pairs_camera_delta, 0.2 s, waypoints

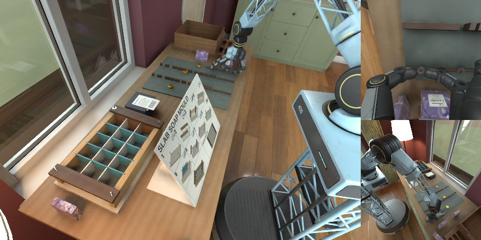R 330 -315 1316, -5 69 72, -94 -29 20, 15, tips 0 -21 158, 30 124 157, 0 18 160, -30 125 157. Base. Camera 726, 6 -69 -72

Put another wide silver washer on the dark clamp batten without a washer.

position x=+0 y=+1 z=+1 grip=-8 thumb thumb_x=+0 thumb_y=+3 thumb_z=+0 index index_x=+0 index_y=+0 index_z=+0 middle middle_x=+0 middle_y=-6 middle_z=+0 ring ring_x=+0 ring_y=+0 ring_z=+0 | base forward=+0 left=+0 turn_left=+0.0
